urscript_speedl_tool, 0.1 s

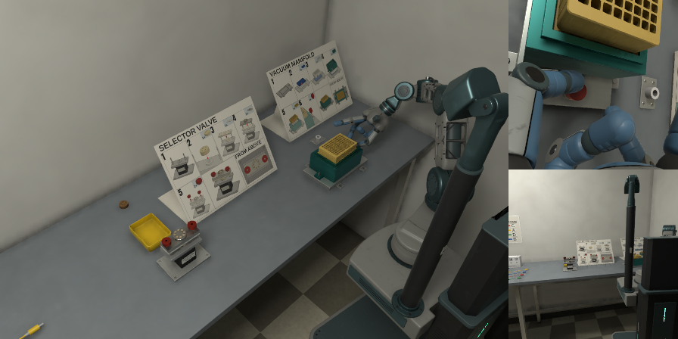R 394 1059 1343, -63 77 -14, -22 0 97, 37, tips 0 -26 158, 126 0 136, 0 30 158, 23 0 98. Base. Camera 1131, 0 67 74, 100 -1 0

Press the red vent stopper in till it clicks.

speedl(in_tool([-0.007, 0.036, 0.008, 0.00, 0.00, 0.00]), a=5)
rq_move(196)
set_thumb([0.000, 0.000, 0.000])
set_index([0.000, 0.000, 0.000])
set_middle([0.000, 0.000, 0.000])
set_ring([0.000, 0.000, 0.000])
set_base([0.000, 0.000, 0.00])
